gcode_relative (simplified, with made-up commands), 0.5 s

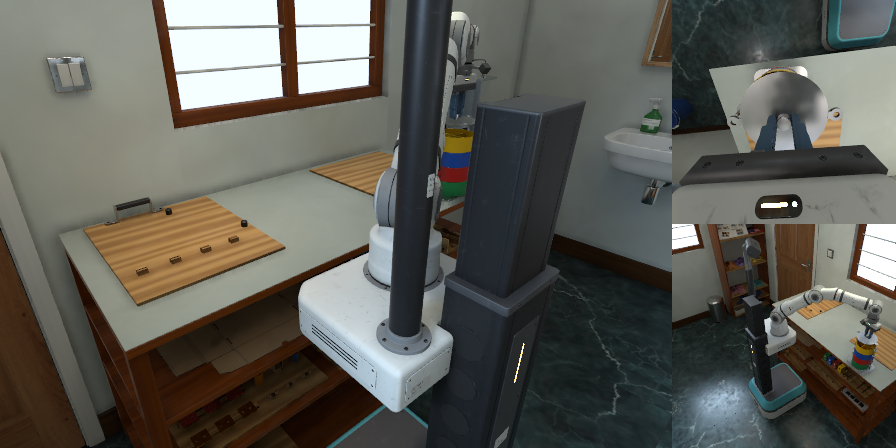R 383 -595 272, 0 1 -100, 1 100 1, 21. Base. Camera -424 579 541, 69 -57 -43, -64 -77 -1

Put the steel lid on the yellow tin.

G91 G1 X-0.7 Y-1.8 Z-1.5 A0.0 B0.0 C0.0 S11.3
